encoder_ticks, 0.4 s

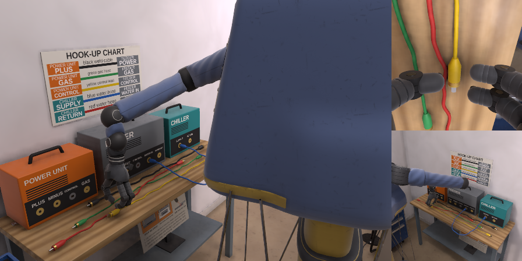R joints 68 38 -94 107 -70 -21 -10, 644 -110 45, 3 12 -99, -97 26 0, 28, tips 0 -26 159, 15 24 160, -15 25 160. Torso joints 870. Base. Camera -77 784 719, 36 -88 -31, -93 -38 -1
2819,2477,973,3269,1252,1806,1937,28,0,-26,159,15,24,160,-15,25,160,870,0,0,2048

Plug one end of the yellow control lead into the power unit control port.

2813,2471,970,3261,1258,1799,1929,29,0,-26,159,15,25,160,-15,25,160,870,0,0,2048
